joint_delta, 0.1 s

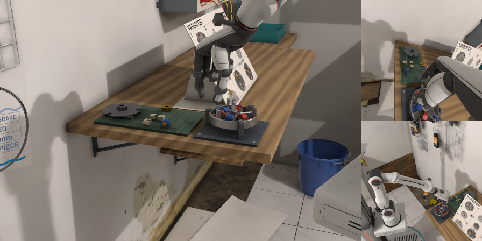R joints -4 -5 130 -20 22 25, 562 46 115, 1 11 -99, 98 -21 -1, 24, tips 22 34 177, 22 98 178, 9 61 105, -14 57 94, -30 56 84. Torso joints 491. Base. Camera -137 880 473, 65 -67 -37, -72 -69 -1

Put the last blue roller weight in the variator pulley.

R462522485310533753499t500500500i500499500m500500500r499500500l501500499
